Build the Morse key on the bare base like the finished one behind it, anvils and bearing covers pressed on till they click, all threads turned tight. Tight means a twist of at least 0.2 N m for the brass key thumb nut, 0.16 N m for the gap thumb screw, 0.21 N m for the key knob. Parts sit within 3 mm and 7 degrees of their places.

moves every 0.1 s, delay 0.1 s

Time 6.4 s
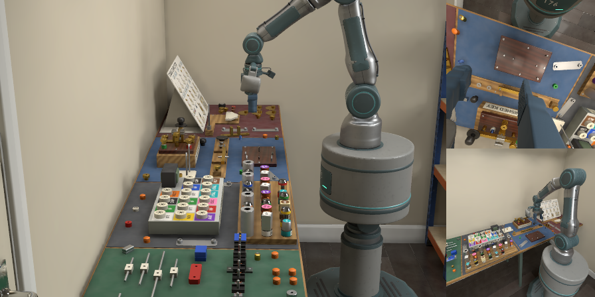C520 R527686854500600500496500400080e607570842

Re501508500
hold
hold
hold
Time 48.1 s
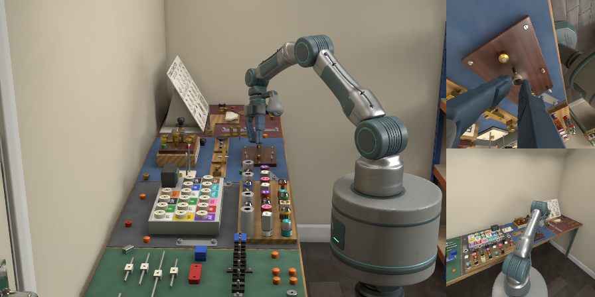C520 R534719858500590457565467431017e578619811

R502504501
R501505500
R501504499
R501504499
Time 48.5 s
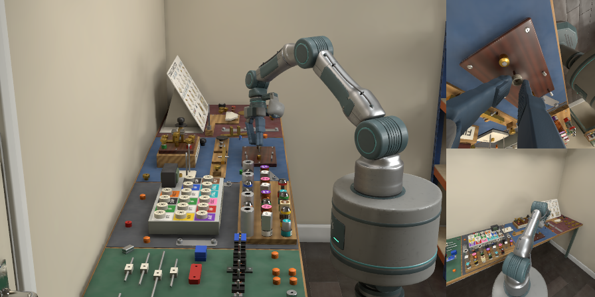C520 R534722858500590457565467431017e578620812

R501504499
R501505499
R501505499
R501504499
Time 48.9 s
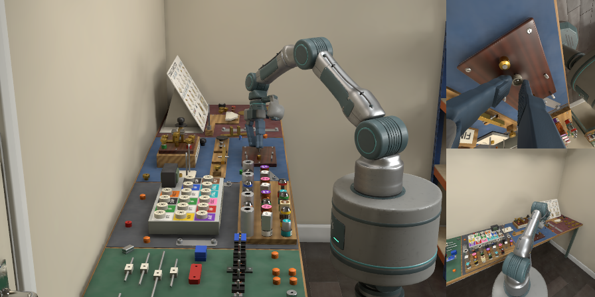C520 R534724858500590457565467431017e578621813

R501504499
R501503499
hold
hold
